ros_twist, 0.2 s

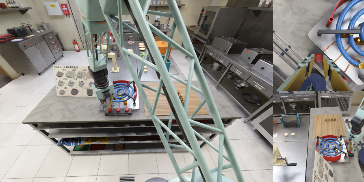R 584 413 83, 0 0 -100, 59 -81 0, 30. Camera 63 207 726, 75 -2 -67, -3 -100 0

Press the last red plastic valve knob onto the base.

twist: {linear: {x: 0.000, y: 0.000, z: -0.016}, angular: {x: 0.00, y: 0.00, z: 0.00}}
gripper: {position: 0.001}
